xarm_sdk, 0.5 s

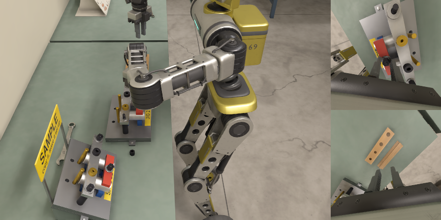R 300 -330 172, 0 0 -100, -69 -72 0, 28. L 331 65 104, 0 0 -100, 78 -62 0, 25. Base. Camera 355 1099 924, -9 -76 -65, -99 12 0
right.set_servo_cartesian([299.6, -330.2, 172.0, 179.9, -0.3, -43.7])
right.set_gripper_position(215)
left.set_servo_cartesian([331.5, 64.6, 104.1, 179.9, 0.0, 51.5])
left.set_gripper_position(194)
base.move(0.0, 0.0, 0.0)

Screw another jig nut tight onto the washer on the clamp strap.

right.set_servo_cartesian([299.4, -330.1, 171.7, 179.9, -0.3, -43.7])
left.set_servo_cartesian([331.4, 64.6, 104.3, 179.8, 0.0, 117.4])
base.move(-0.1, 0.0, 0.0)
